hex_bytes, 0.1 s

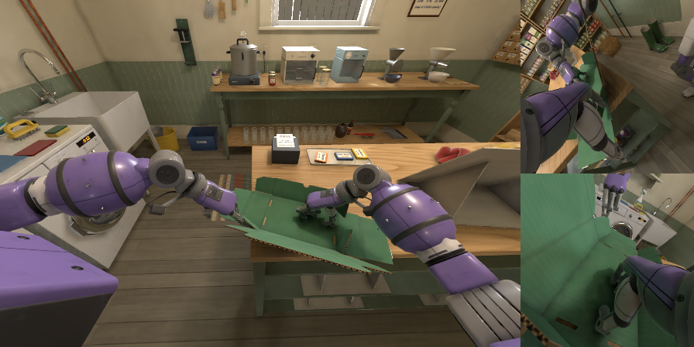R 176 500 314, -3 99 -13, -94 2 33, 29, tips 16 16 107, 16 77 107, 6 43 74, -10 40 66. L -104 442 292, -3 98 20, -99 -6 15, 60, tips 15 4 124, 15 -97 126, 6 -44 74, -10 -40 66. Base. Head 20 42. Camera 1380, 0 67 74, 100 0 0

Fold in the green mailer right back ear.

800800800800800800B038008008008008008008008008008008008007A07AD7A375085E8845F9800800800800800800800800800800800800800800800800800
